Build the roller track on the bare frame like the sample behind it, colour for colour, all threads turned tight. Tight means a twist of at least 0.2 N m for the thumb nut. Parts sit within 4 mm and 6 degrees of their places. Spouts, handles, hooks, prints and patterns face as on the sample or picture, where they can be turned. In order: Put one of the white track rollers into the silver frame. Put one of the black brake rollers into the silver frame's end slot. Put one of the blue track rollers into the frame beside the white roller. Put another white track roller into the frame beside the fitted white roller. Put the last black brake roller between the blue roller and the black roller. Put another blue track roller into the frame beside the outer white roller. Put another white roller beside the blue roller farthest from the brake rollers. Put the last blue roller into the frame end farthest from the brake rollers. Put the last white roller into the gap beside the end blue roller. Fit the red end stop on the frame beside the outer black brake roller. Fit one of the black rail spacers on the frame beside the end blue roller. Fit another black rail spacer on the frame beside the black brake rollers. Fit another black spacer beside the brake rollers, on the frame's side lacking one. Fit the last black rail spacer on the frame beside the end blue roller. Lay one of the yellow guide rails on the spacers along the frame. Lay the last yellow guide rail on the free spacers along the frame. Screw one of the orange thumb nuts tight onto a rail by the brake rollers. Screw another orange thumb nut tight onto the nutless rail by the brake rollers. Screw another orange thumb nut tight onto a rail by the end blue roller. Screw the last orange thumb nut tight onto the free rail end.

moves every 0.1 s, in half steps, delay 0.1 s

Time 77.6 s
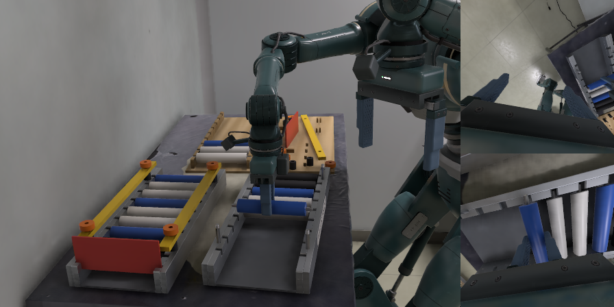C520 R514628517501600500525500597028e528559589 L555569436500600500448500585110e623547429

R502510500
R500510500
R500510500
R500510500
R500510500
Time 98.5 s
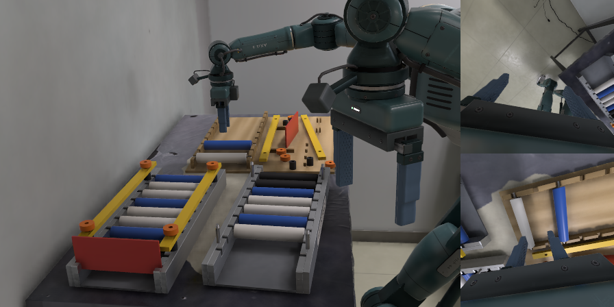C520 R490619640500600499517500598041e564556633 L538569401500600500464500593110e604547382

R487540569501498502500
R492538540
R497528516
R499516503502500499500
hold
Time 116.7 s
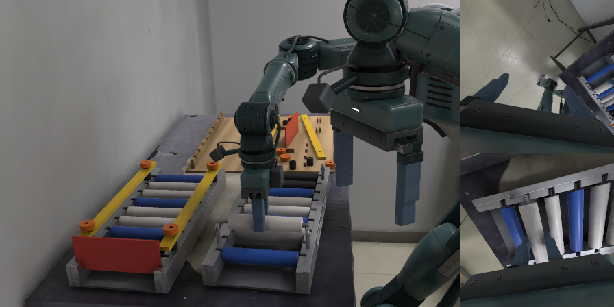C520 R509627494501600499525500597028e537558562 L538569401500600500464500593110e604547382

R500508500
hold
hold
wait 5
R498500501
R498502501500502500500
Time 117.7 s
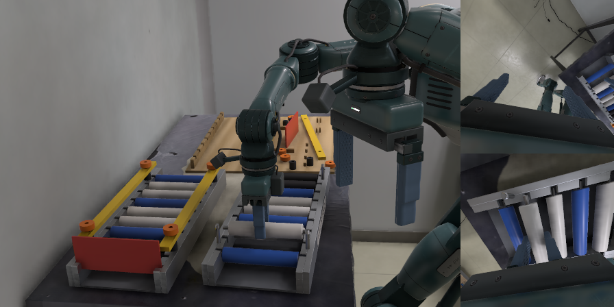C520 R509628494501600499524501597028e537559562 L538569401500600500464500593110e604547382

R497504499
R497506499
R498506501
R498508501
R498508501
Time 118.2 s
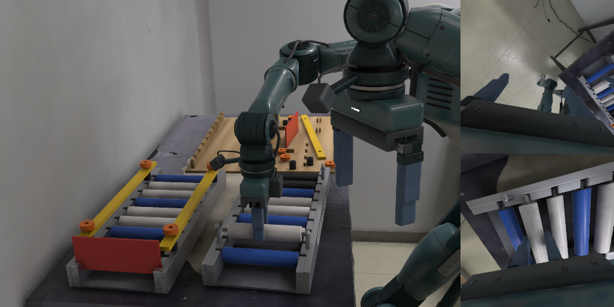C520 R509629494501600499525500597028e537560562 L538569401500600500464500593110e604547382

R500510500
R500510500
R500510500
R500508500
R500508500
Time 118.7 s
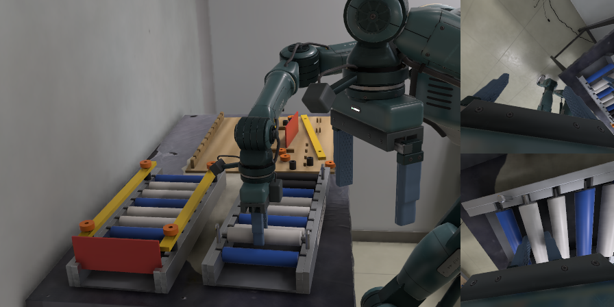C520 R509632494501600499525501597028e537561561 L538569401500600500464500593110e604547382

R500510500
R502510499
R502510499
R500508500
R500508500
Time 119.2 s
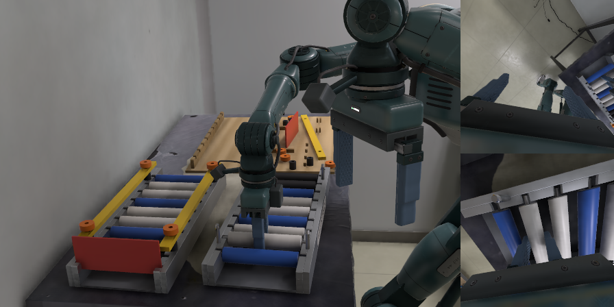C520 R509635494501600499525500597028e537563561 L538569401500600500464500593110e604547382

R500508500
R500508500
hold
R500502500502500499510
R500502500502500499508
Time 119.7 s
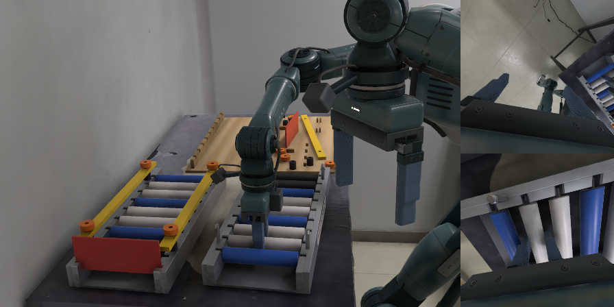C520 R509636494501600499525500597029e537563560 L538569401500600500464500593110e604547382

hold
hold
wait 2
R500488500
R501472502
R502448506
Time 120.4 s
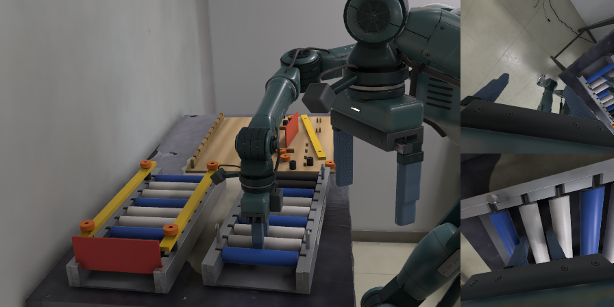C520 R509634494501600500525500597036e537562561 L538569401500600500464500593110e604547382

R504430518500496500486
R507430548500488500500
R515440577499480498500
R519458599499476498500e502460604
R520472607500474500500e509468606
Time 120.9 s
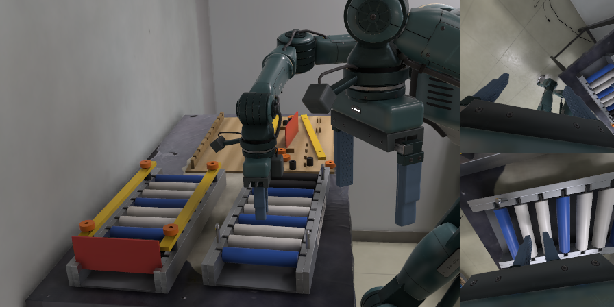C520 R511619505501600499515500599022e536552578 L538569401500600500464500593110e604547382

R521486611500472500500
R521492611499472498500
R523500610501472497500
R521500611501472497500
R521500611502472499500
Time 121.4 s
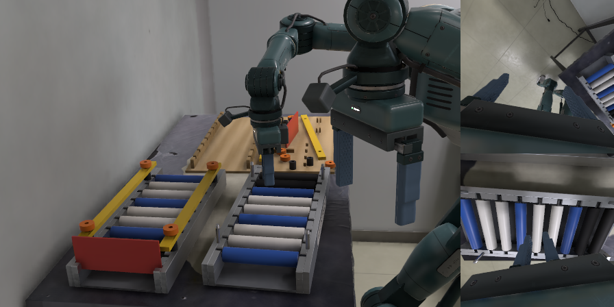C520 R516616534501600499490501600022e544549606 L538569401500600500464500593110e604547382

R521500611500472500500
R523500608500472500500
R521500611502474499500
R521500611502474499500
R523502608499472498500e578500571
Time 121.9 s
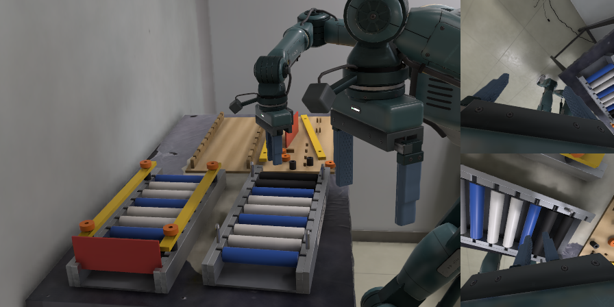C520 R523616566500600500464500593022e560550630 L538569401500600500464500593110e604547382

R523502608499472498500
R521500609500472500500
R521500611502472499500
R521500609502472499500
R521500609500472500500
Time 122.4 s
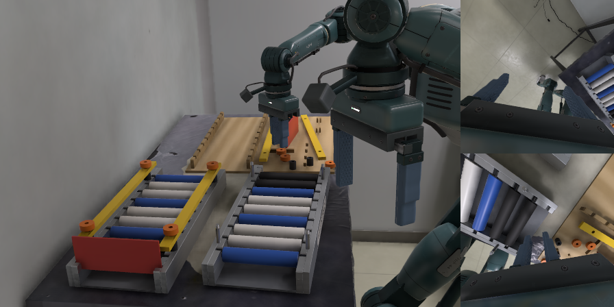C520 R528616592501600500444501583022e583552645 L538569401500600500464500593110e604547382

R521500609500472500500
R521500611500472500500
R521500611502472499500
R521500611502472499500
R521500609500472500500
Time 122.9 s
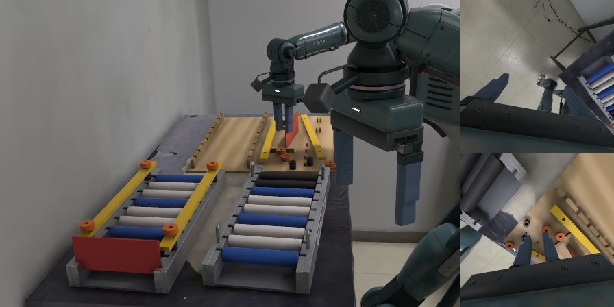C520 R533616621500600500425500566022e603555650 L538569401500600500464500593110e604547382

R521502609500472500500
R521502609500472500500
R521502609500472500500
R521504609500472500500
R519506599502474499500
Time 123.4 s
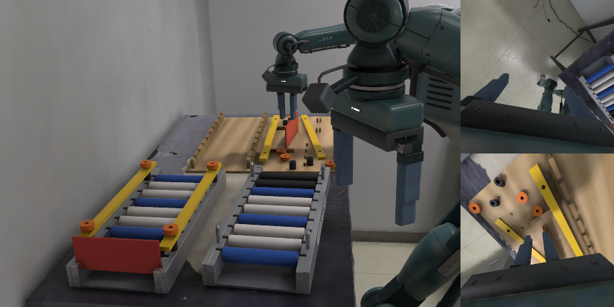C520 R539616650500600499411501546022e614556651 L538569401500600500464500593110e604547382

R517510585502478499500
R512512555502484499500
R505514530
R501510510500496500500
hold
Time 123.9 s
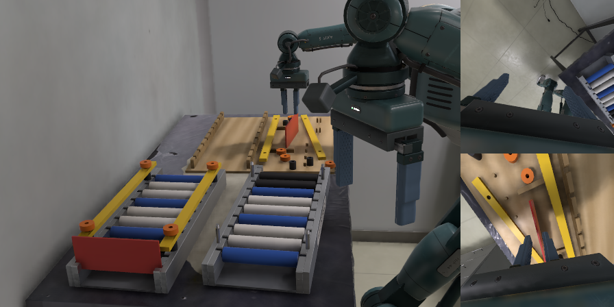C520 R542619666501600500405501532022e615556651 L538569401500600500464500593110e604547382

hold
R500500500
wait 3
R501508502
R501520504501502502500
R502536506
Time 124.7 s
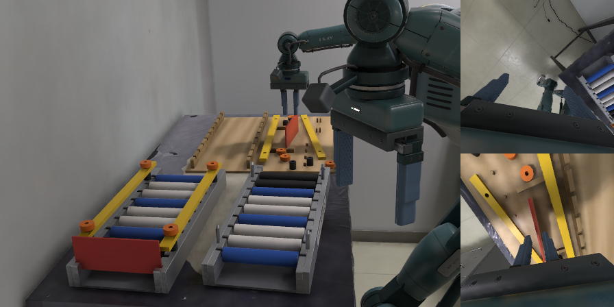C520 R542621666500600500405500532022e615556651 L538569401500600500464500593110e604547382

R502544506
R501540504
R501528502
hold
R500504500
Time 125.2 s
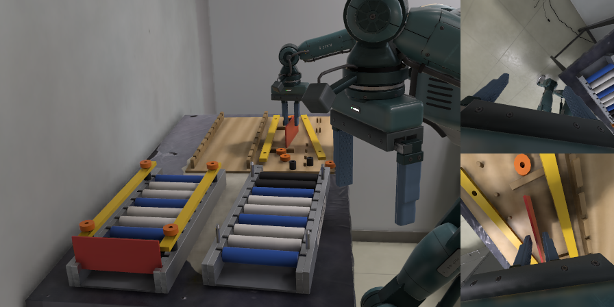C520 R542630667500600500406500533022e614557651 L538569401500600500464500593110e604547382

hold
hold
R500500500500500500478
hold
hold
hold
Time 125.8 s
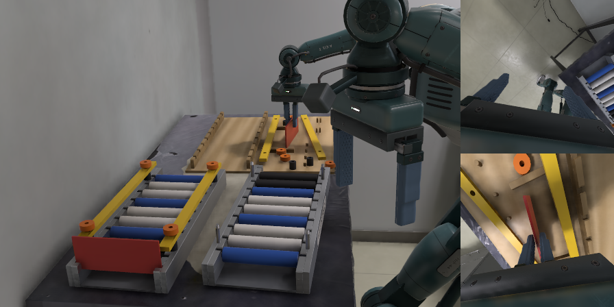C520 R542630667500600500406500533004e614557651 L538569401500600500464500593110e604547382

hold
hold
R500494500
R500482500
R498460492500504500500
R498438480500512500500
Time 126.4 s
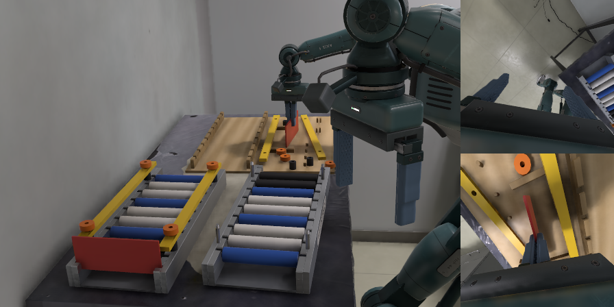C520 R542627667500600500406500533002e614556651 L538569401500600500464500593110e604547382

R495432459500522500500
R493446439500530500500
R489462428500536500500
R488476424500540500500
R490484423499540498500
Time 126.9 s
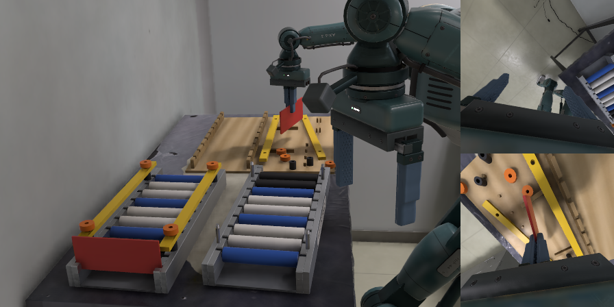C520 R541614653500600500417499555002e616556651 L538569401500600500464500593110e604547382

R490490423499540498500
R490494423500540500500
R490496423500540500500
R490498423498540501500
R490498423498540501500
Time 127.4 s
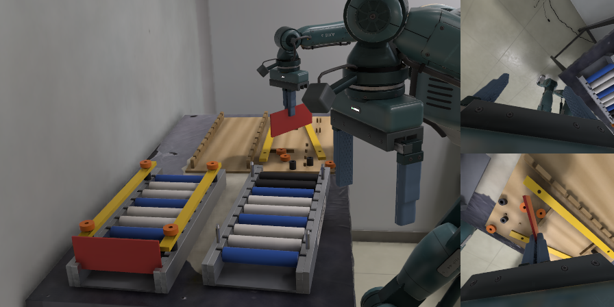C520 R538611633500600501441500581002e610556651 L538569401500600500464500593110e604547382

R490500423500540500500
R490500423500540500500
R490500423500540500500
R490500423500540500500e453492492 Le501500502
R490502425500540500500
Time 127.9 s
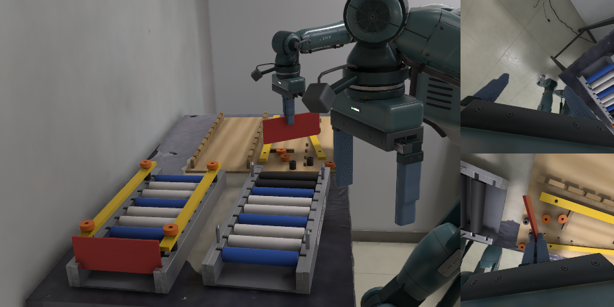C520 R535612613500600500474500596002e599555649 L538569401500600500464500593110e604547382

R490500425500540500500
R492504423497540499500
R490504423498540501500
R491508427500538500500
R491510434500534500500
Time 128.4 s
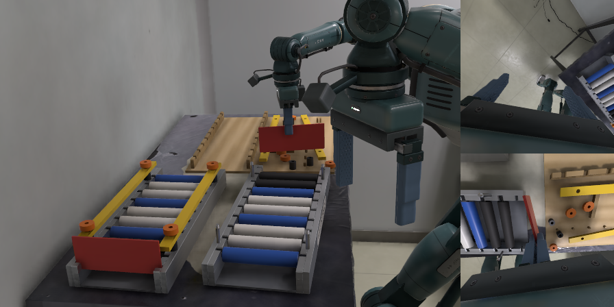C520 R533612593501600500509500600002e584554645 L538569401500600500464500593110e604547382

R493514447500526500500
R496518470500516500500
R498516488
R499510498
hold
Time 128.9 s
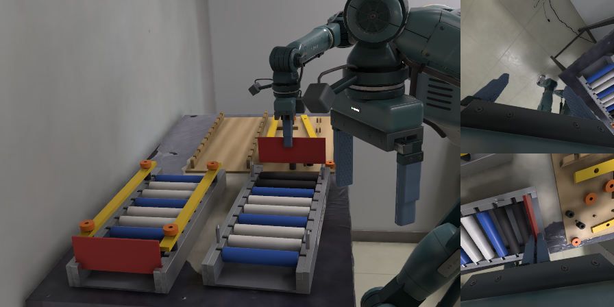C520 R532616584501600500525500597002e578555642 L538569401500600500464500593110e604547382

hold
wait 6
R498502501
R498506501498502501500
R496510501
R496510501499500503500
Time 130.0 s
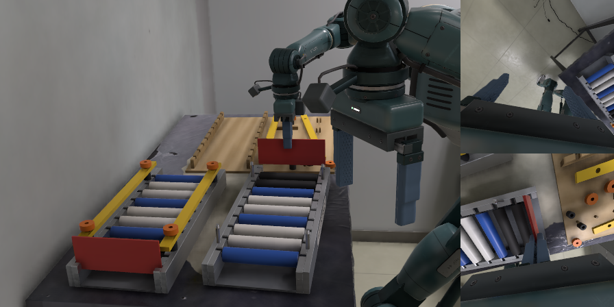C520 R531617584501600499526501597002e578555642 L538569401500600500464500593110e604547382

R498510501
R500510500
R500510500
R500508500
R500508500
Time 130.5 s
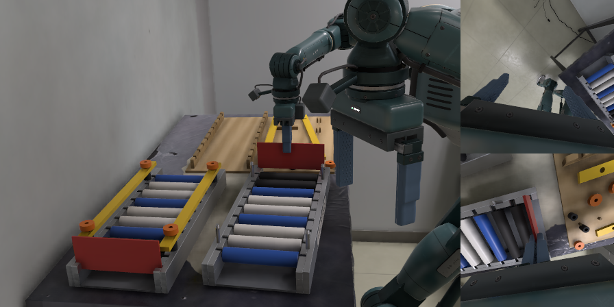C520 R531620584500600499525501597002e578556642 L538569401500600500464500593110e604547382

R500510500
R500510500
R500508500
R500508500
R500510500
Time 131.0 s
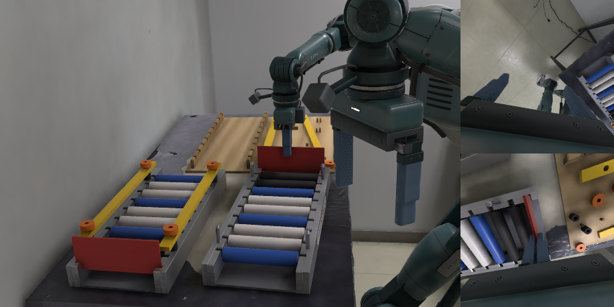C520 R531622584500600499525501597002e578557642 L538569401500600500464500593110e604547382

R500508500
hold
R500502500500500500513
hold
hold
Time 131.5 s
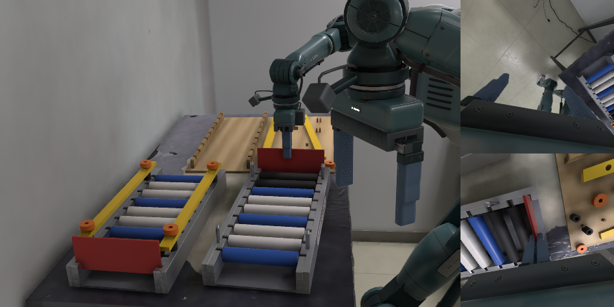C520 R531624584500600499525501597010e578557642 L538569401500600500464500593110e604547382

hold
hold
hold
hold
hold
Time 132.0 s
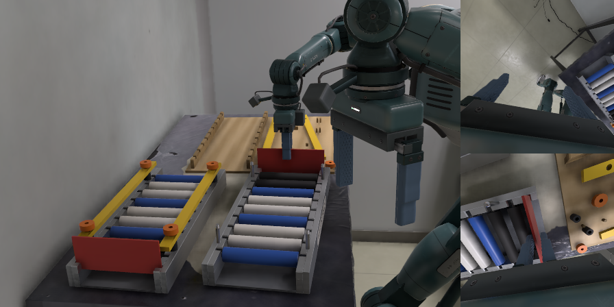C520 R531624584500600499525501597015e578557642 L538569401500600500464500593110e604547382

hold
hold
hold
hold
R500492500
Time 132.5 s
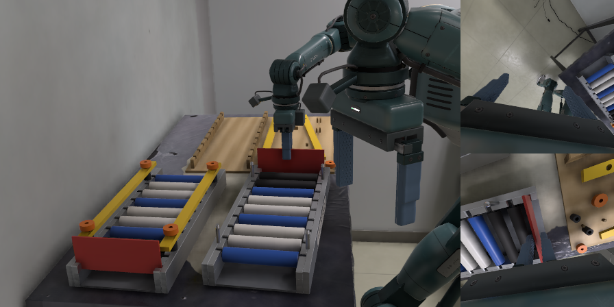C520 R531624584500600499525501597015e578557642 L538569401500600500464500593110e604547382

R500482500
R500466500
R500456500
R500462500
R500474500
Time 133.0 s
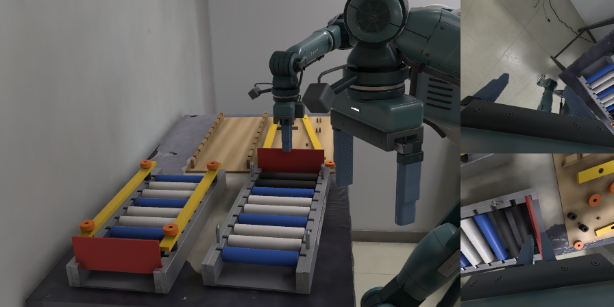C520 R531616584500600499525501597015e579555643 L538569401500600500464500593110e604547382

hold
R500496500
hold
hold
B503500500
B514500500
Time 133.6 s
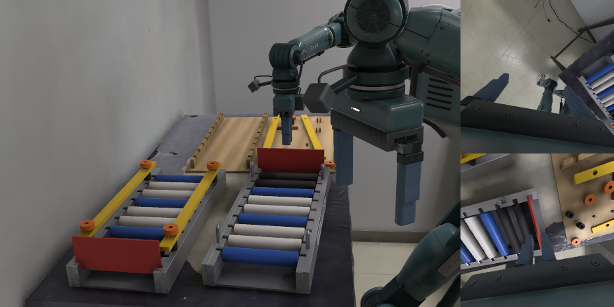C520 R531614584500600499525501597015e578555643 L538569401500600500464500593110e603547382

B525500499
B528500499
B519500499
R503498501
hold
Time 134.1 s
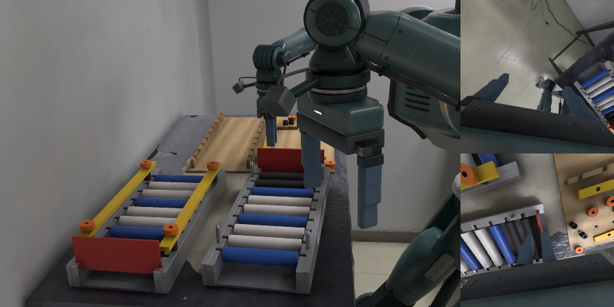C520 R521614584500600499526501597015e569555643 L527569401501600500464500593110e593547382

hold
hold
hold
hold
R508502510500498500515
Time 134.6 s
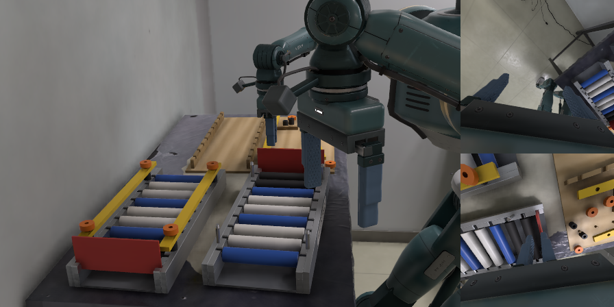C520 R521614584500600499526501597015e569555643 L528569401500600500464500593110e594547382

R518504523500494500500
R534508546500490500500
R548512564502486499500
R560520579502484499500
R560532581500482500500
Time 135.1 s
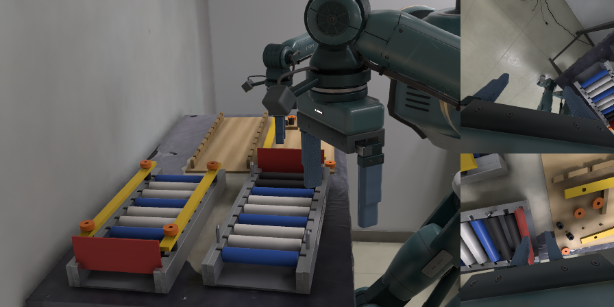C520 R531617597500600500516500599030e586556649 L528569401500600500464500593110e594547382

R549554566500486500500
R533568544502490499500
R516558522
R504538507
R500518500
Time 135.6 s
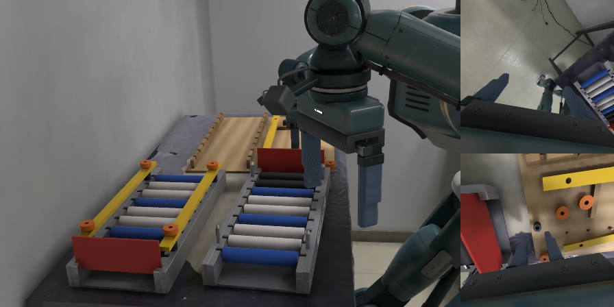C520 R539631608500600500508500600030e597557650 L528569401500600500464500593110e593547382

R500508500
hold
hold
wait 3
R496506501
R492514502
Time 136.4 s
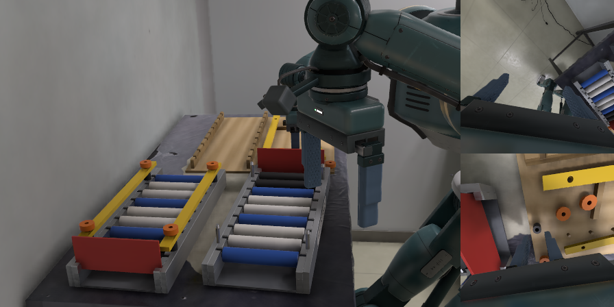C520 R538631608500600500509500600030e597557650 L528569401500600500464500593110e593547382

R490528503
R490538501
R494536500
R498524501
hold
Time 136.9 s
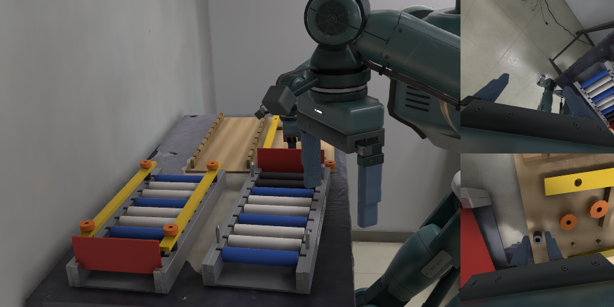C520 R536639608500600500509500600030e593559650 L528569401500600500464500593110e593547382

hold
R500500500
hold
R500500500498500501482
hold
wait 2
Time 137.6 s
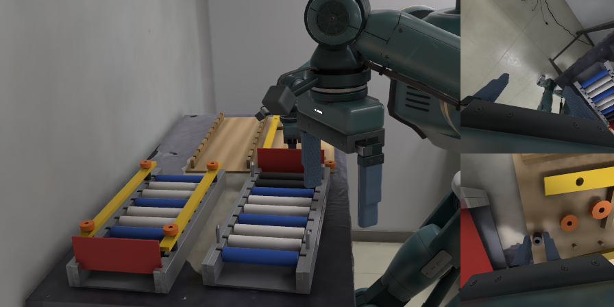C520 R536640608500600499509501600017e594559650 L528569401500600500464500593110e593547382

hold
hold
R500498500500500500494
R500488500
R499472498
R496448495500498500500
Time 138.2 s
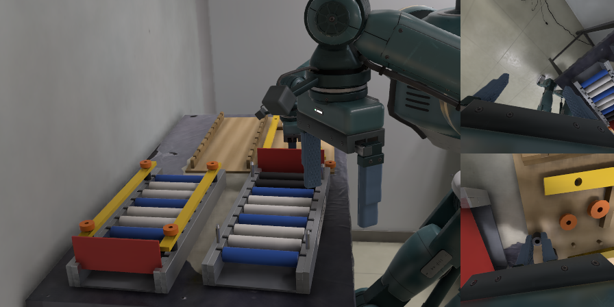C520 R536637608500600499509501600016e594558650 L528569401500600500464500593110e593547382

R494426487502496499500
R485414467502490499500
R476414445500486500500
R467430425499480498500e424488485 Le500502500
R461448412499476498500e403486475
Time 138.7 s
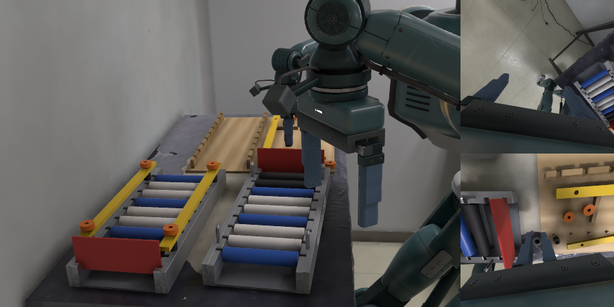C520 R532617597500600500498500600016e586556649 L528569401500600500464500593110e593547382

R458466402500474500500e391484462
R456480397500474500500
R455490395500474500500
R456496397498474501500
R456498397499472503500
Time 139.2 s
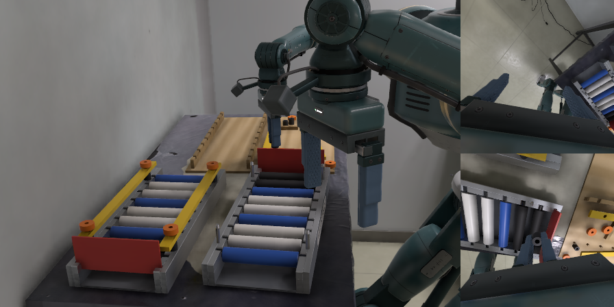C520 R520611571501600500475500597016e558554636 L528569401500600500464500593110e593547382

R454500397499472503500
R453500395498474501500e419492415
R455500395498474501500
R456500397501472502500
R456500397501472502500
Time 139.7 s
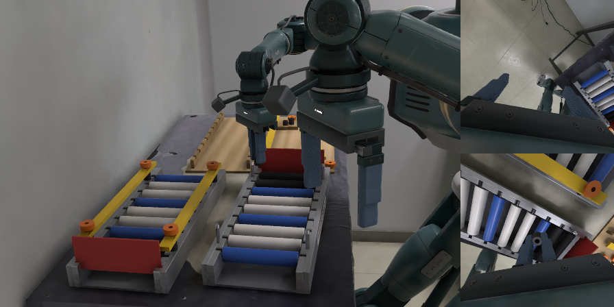C520 R509611543500600500451500587016e537553613 L528569401500600500464500593110e593547382

R453500395498472501500
R453500395498474501500
R456500397498474501500
R456500397499472503500
R454502397501472502500
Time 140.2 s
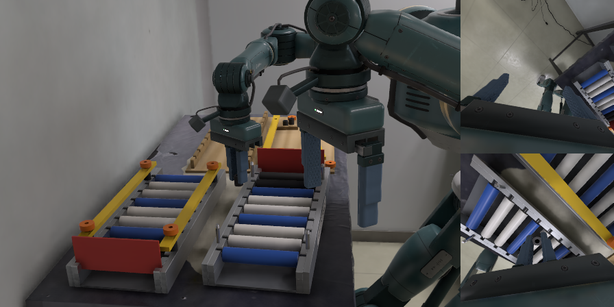C520 R497611516501600499431501573016e527554585 L528569401500600500464500593110e593547382

R454506397501474502500
R459510406499476503500
R464514421499478503500
R475516449499486503500
R486518477500494500500
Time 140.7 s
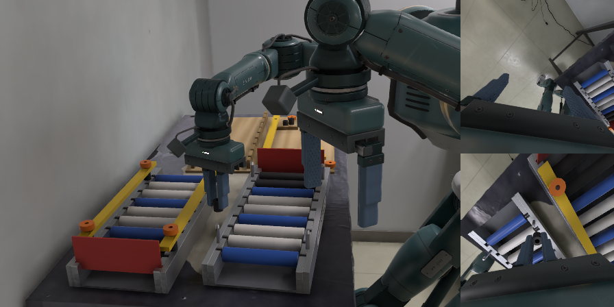C520 R488614494500600500418500558016e528556558 L528569401500600500464500593110e593547382

R492514496500498500500
R496508499
hold
R500500500
hold
hold
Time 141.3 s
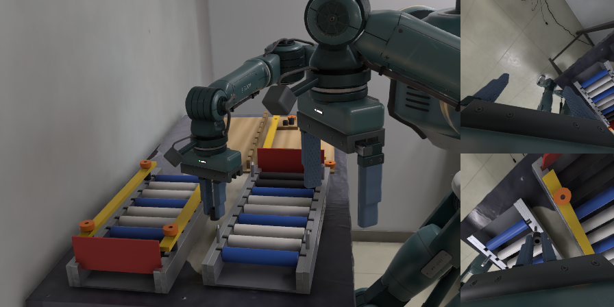C520 R487616493500600500418500557016e528557556 L528569401500600500464500593110e593547382

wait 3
R500502500
R502504499
R504508499
R504508499
R502508499
R502508499
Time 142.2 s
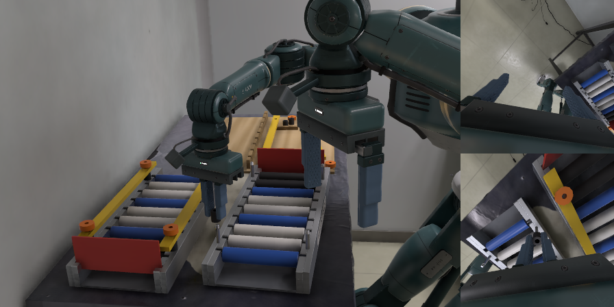C520 R487617493500600499418500557016e528558556 L528569401500600500464500593110e593547382

R502508499
R502510499
R502510499
R502512499
R500512500
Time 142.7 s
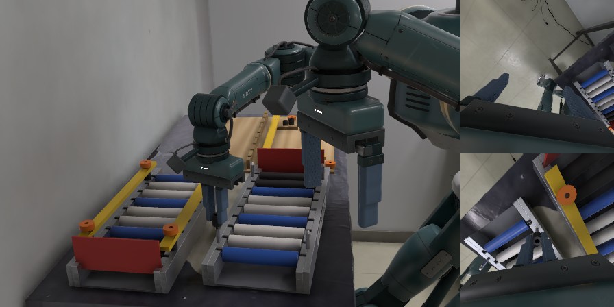C520 R488620493500600500418500557016e528560556 L528569401500600500464500593110e593547382

R500512500
R499510498
R499514498
R500520500
R500514500
